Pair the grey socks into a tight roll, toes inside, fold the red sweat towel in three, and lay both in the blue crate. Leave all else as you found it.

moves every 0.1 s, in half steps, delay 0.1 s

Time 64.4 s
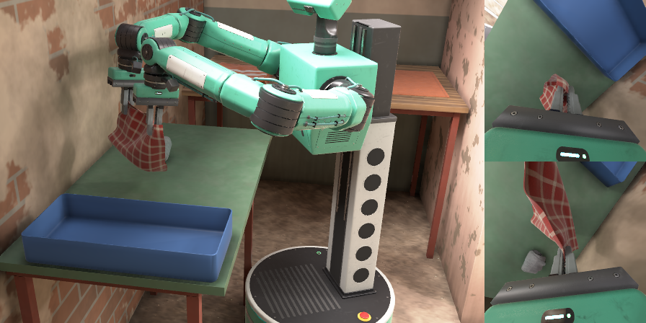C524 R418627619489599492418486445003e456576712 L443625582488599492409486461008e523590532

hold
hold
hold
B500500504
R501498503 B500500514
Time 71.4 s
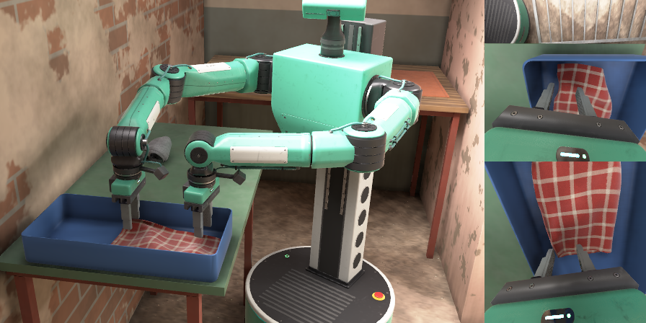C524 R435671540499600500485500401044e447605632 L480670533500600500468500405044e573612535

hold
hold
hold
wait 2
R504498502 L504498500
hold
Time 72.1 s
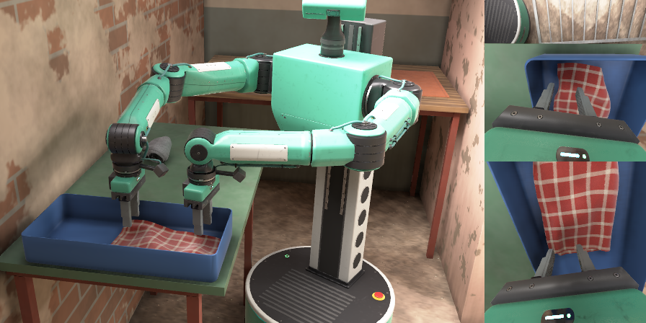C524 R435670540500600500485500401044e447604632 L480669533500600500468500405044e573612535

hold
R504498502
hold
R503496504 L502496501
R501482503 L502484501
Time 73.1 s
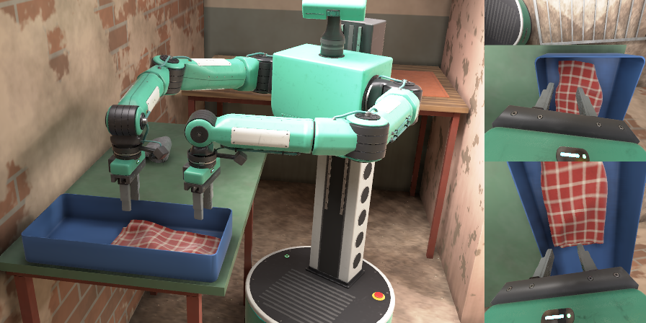C524 R436657541499600500483500401050e447598634 L481655533500600500467500406047e574606535

R500460603501540498500 L553428515500526500500
R501472623501548498510 L571438519500538500510
R502480635500554500500 L585444522501544498500
R503482638501554498510e448474624 L587444523501546498510
R502482640501554498500 L589444524502548501500
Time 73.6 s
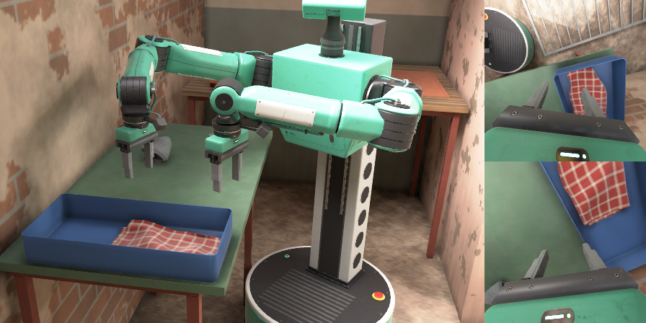C524 R437648569499600499447499415079e432589660 L497638537500600499441500419076e587598530

R501482637501552498509 L589446524502546501509
R502486635503552499500 L587448523501546498500e574468494
R500492634503552499504 L583450521501544498504e569458501
R500500630501546498500 L565458517501534498500e557470502
R501510623501542498504 L546472511501522498500
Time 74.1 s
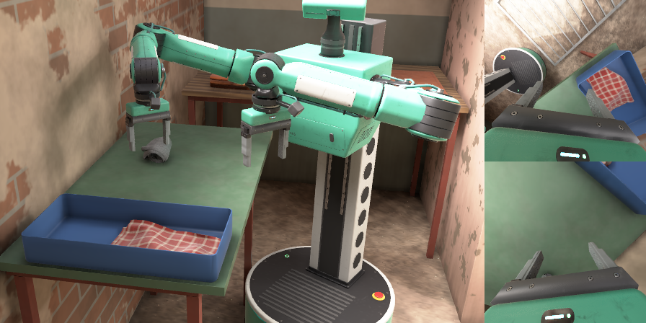C524 R438644604499600499415499448093e424586694 L519625542499600500414499449089e607590527

R501518619501538498500 L522486504501512498500
R500520616503538499503
R502520617503536499500e509536612 L502498501
R502520617501536498503e518538612
R504520618501536498500
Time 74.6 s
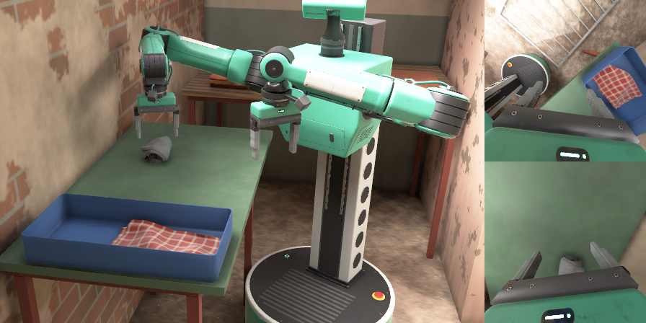C524 R438649634499600499402499479103e425594724 L523622543500600500410500456089e612589527

R502520617501536498503
R502520613503536499500
R501518606502534501500
R501514583502526501500
R503508557500516500500
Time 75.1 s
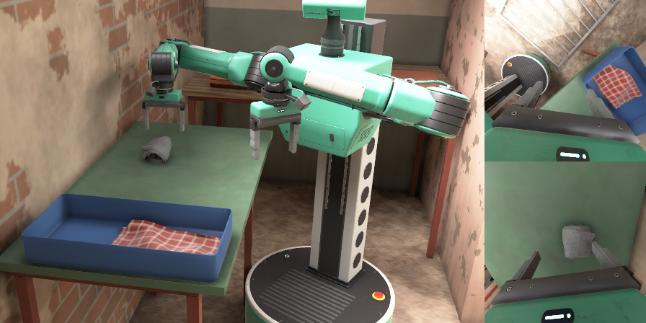C524 R439654661500600500400500508106e435610753 L523622543500600500410500455089e612589527

R502504528501508498500
hold
R502498501502500501500
hold
R500498500
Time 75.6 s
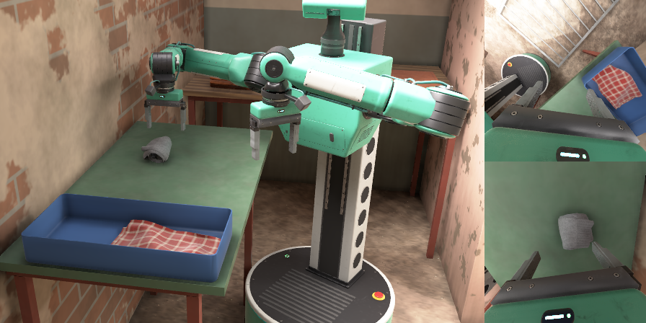C524 R439655668500600500401500516106e440615760 L523622543500600500410500455089e612589527

R487502498
R475508497
R465524494
R463540493
R475556497
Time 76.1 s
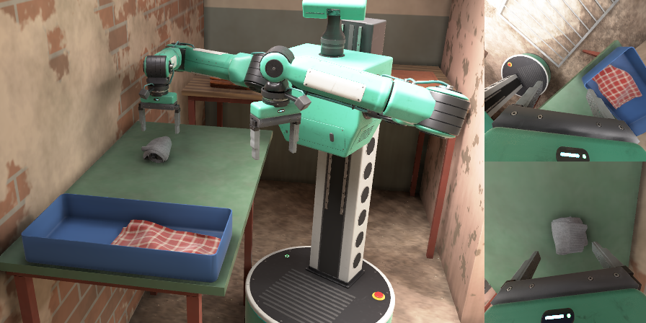C524 R433659667500600500401500516106e439615760 L523622543500600500410500455089e612589527

R489566499
R500566500
R503560499
R503544499
R502530501500500500482
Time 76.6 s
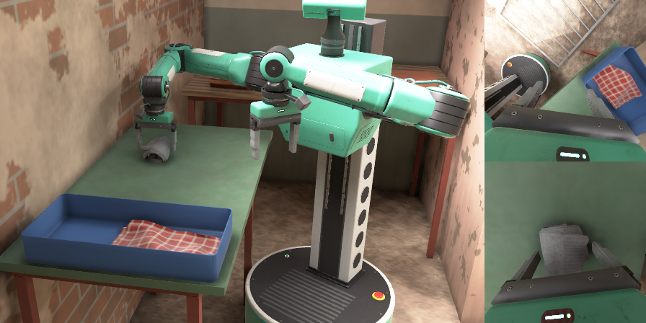C524 R431675667500600500401500516106e439616760 L523622543500600500410500455089e612589527

R502514501
R502506501499500502472
R503502499
R504502502500502500490
R502504501500500500490
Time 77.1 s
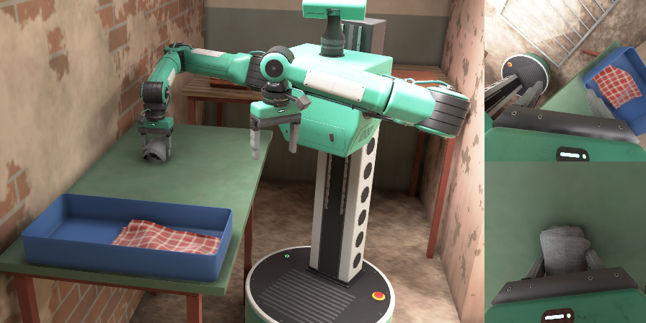C524 R431679667500600500401500516059e439616760 L523622543500600500410500455089e612589527

R502504501500500500490
R503502499500500500490
R502502501500500500490
R502504501500500500490
R504504502500500500490
